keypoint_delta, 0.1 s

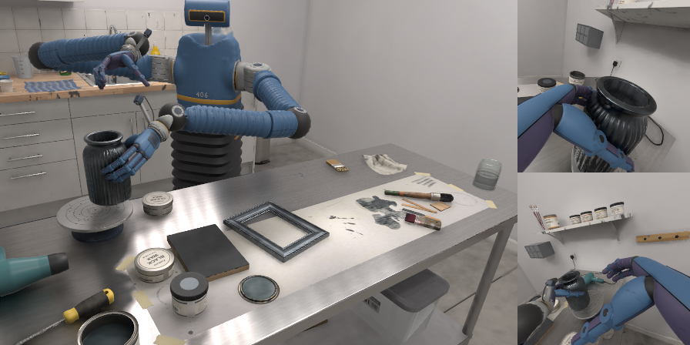R -408 286 1261, 43 55 -72, -80 -13 -58, 116, tips 15 -27 139, 23 111 142, 6 111 142, -11 111 137. L -384 445 982, -82 50 -27, -32 0 95, 111, tips 14 22 141, 22 -104 142, 5 -105 141, -11 -104 138. Camera 647, 2 42 91, 100 -6 0

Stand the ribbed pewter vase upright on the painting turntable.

R500500500500500501500499501 L474515493506501486497499513t503473506i500526500m500514499r501502500
